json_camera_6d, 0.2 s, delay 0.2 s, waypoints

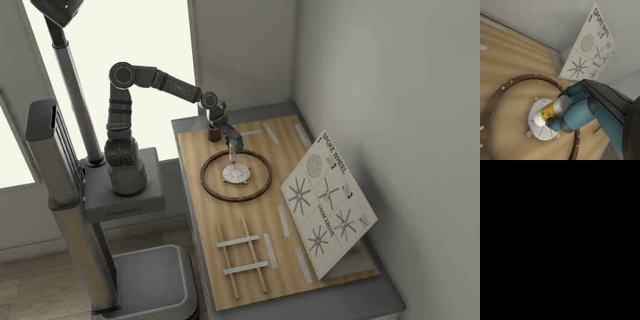R -24 -45 1813, 1 73 69, 80 40 -44, 28, tips 13 18 104, 18 59 106, 3 58 105. Base. Camera 1330, -2 -73 -69
{"arm": {"position": [-0.024, -0.045, 1.813], "rotation": [0.597, -0.557, 0.577, 0.802, 0.402, -0.442], "gripper": 0.028, "thumb": [0.013, 0.018, 0.104], "index": [0.018, 0.059, 0.106], "middle": [0.003, 0.058, 0.105]}, "base": [0.000, 0.000, 0.000]}

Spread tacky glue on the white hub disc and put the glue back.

{"arm": {"position": [-0.050, -0.037, 1.799], "rotation": [0.597, -0.557, 0.577, 0.802, 0.403, -0.441], "gripper": 0.013, "thumb": [0.014, 0.028, 0.103], "index": [0.017, 0.051, 0.104], "middle": [0.003, 0.056, 0.104]}, "base": [0.000, 0.000, 0.000]}
